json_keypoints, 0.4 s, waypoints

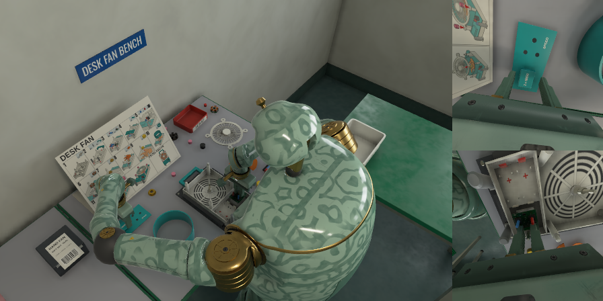R 320 -125 63, 0 -1 -100, 100 0 0, 13. L 570 232 50, 0 1 -100, -100 1 0, 50. Base. Camera -158 519 1231, 42 -50 -76, -77 -64 0
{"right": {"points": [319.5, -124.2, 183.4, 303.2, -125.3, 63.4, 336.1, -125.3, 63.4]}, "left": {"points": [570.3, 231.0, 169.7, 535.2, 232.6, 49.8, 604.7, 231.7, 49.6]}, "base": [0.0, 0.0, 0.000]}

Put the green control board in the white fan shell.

{"right": {"points": [319.4, -126.4, 166.3, 307.2, -126.9, 46.2, 333.3, -126.6, 46.4]}, "left": {"points": [570.2, 230.7, 169.6, 535.1, 232.3, 49.7, 604.7, 231.3, 49.5]}, "base": [0.0, -0.1, 0.000]}
